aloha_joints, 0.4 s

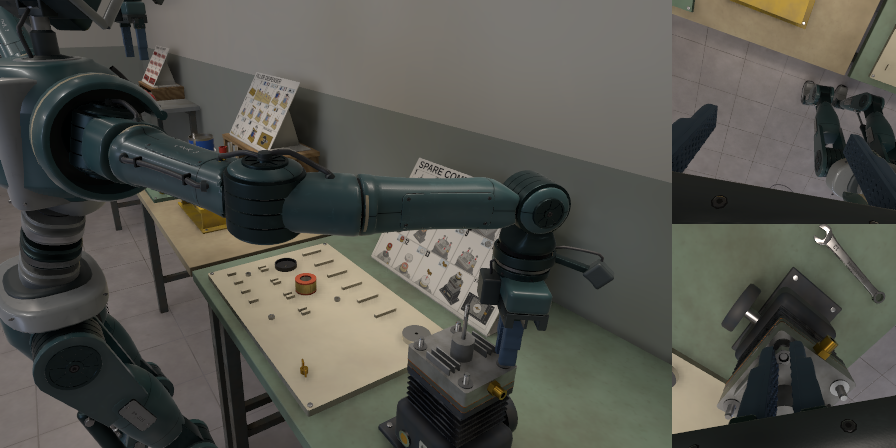R joints 75 77 -76 48 -92 88 -165, 389 -690 202, 0 0 -100, -70 -72 0, 12. L joints 20 136 2 106 139 -99 12, 283 396 512, 0 0 -100, 0 -100 0, 110. Torso joints 439. Base. Camera -95 -960 605, 55 73 -40, 80 -60 0
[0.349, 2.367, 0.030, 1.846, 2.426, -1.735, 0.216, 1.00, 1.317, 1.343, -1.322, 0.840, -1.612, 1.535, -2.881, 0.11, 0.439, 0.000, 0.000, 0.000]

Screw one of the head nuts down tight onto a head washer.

[0.348, 2.368, 0.032, 1.845, 2.427, -1.735, 0.217, 1.00, 1.303, 1.339, -1.324, 0.833, -1.605, 1.521, -2.884, 0.00, 0.439, 0.000, 0.000, 0.000]
